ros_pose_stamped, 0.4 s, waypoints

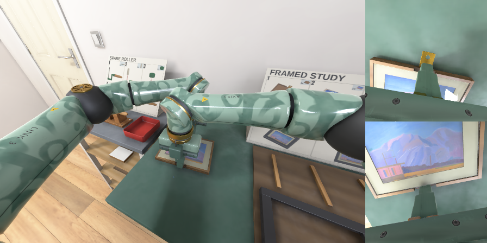R 495 93 23, -1 0 -100, -5 -100 0, 0. L 649 84 22, 2 1 -100, -5 -100 -1, 0. Base. Camera 259 23 368, 79 21 -58, 26 -97 0
right_pose: {position: {x: 0.4951, y: 0.0933, z: 0.0230}, orientation: {x: -1.000, y: 0.023, z: 0.005, w: 0.002}}
right_gripper: {position: 0.0000}
left_pose: {position: {x: 0.6495, y: 0.0841, z: 0.0219}, orientation: {x: -1.000, y: 0.026, z: -0.011, w: 0.004}}
left_gripper: {position: 0.0000}
base: {forward: 0.0000, left: 0.0000, turn_left: 0.000}

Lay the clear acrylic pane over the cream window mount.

right_pose: {position: {x: 0.4983, y: 0.0950, z: 0.0223}, orientation: {x: -1.000, y: 0.025, z: -0.001, w: 0.002}}
left_pose: {position: {x: 0.6475, y: 0.0865, z: 0.0197}, orientation: {x: -1.000, y: 0.027, z: -0.006, w: 0.003}}
base: {forward: -0.0002, left: 0.0001, turn_left: 0.001}
